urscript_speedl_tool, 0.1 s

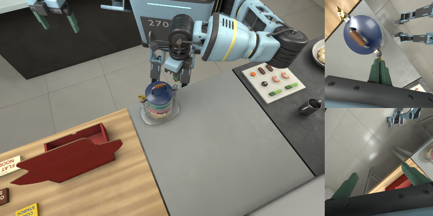R -380 478 607, 0 100 0, 98 0 -18, 110. L 52 585 457, 0 100 1, 50 -1 87, 3. Base. Camera 817, -1 88 48, 100 1 0

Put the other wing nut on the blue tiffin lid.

speedl(in_tool([0.000, 0.000, 0.000, 0.00, 0.00, 0.00]), a=5) # right
rq_move(0) # right
speedl(in_tool([0.000, 0.000, 0.000, 0.03, 0.01, -0.05]), a=5) # left
rq_move(255) # left
set_base([0.000, 0.000, 0.00])
